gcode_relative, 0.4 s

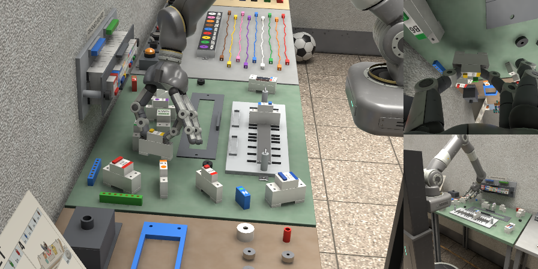R 639 83 97, 11 42 -90, -97 25 0, 37, tips 0 -31 175, 30 103 172, 0 29 177, -30 108 170. Camera 417 1530 837, 7 -89 -45, -100 -9 4

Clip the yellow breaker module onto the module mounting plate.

G91 G1 X-0.3 Y-0.1 Z4.2 A0.0 B0.0 C0.0 S21.8
M100 (index) 0.0 -4.3 2.5
M100 (ring) 0.0 -3.1 2.4
